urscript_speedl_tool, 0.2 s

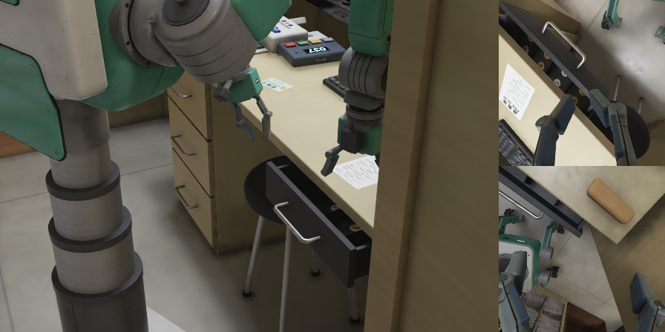R 182 641 1025, 0 100 0, 75 0 -66, 116. L 10 678 1303, 33 92 -23, -91 37 19, 22. Base. Camera 854, -1 50 86, 100 1 0

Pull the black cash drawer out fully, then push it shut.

speedl(in_tool([0.000, 0.000, 0.000, 0.00, 0.00, 0.00]), a=5) # right
rq_move(0) # right
speedl(in_tool([0.090, 0.061, 0.170, 0.49, 0.04, -0.53]), a=5) # left
rq_move(206) # left
set_base([0.000, 0.000, 0.00])
